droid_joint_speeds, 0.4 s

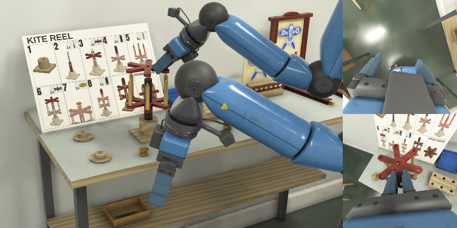R joints 8 9 115 -14 -81 -163, 592 -343 224, 62 -33 -71, -47 -88 -1, 17. L joints -5 15 104 1 -104 -3, 561 171 154, 26 -4 -97, -14 -99 0, 94. Torso joints 687. Base. Camera 525 1033 675, 2 -92 -40, -100 -3 1

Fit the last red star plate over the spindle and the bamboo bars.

[0.00, -0.03, -0.05, 0.00, 0.07, 0.02, 1.00, 0.00, 0.00, 0.00, 0.00, 0.00, 0.00, 0.00, 0.000, 0.000, 0.000, 0.000]
